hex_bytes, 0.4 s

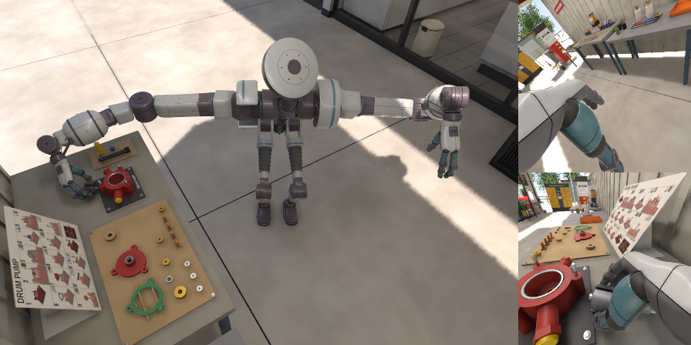R -792 1201 956, 53 85 3, 9 -3 -100, 56, tips 21 18 153, 34 95 155, 9 95 155. L 707 971 909, 0 100 0, -2 0 100, 119, tips 21 14 152, 30 -130 154, 6 -130 154. Base. Camera 1230, 0 75 66, 100 0 0

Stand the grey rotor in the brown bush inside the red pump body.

800800800800800800B0283FA3A7357E56D07AB7F56CA792800800800800800800000800800800800800800800800800800800800
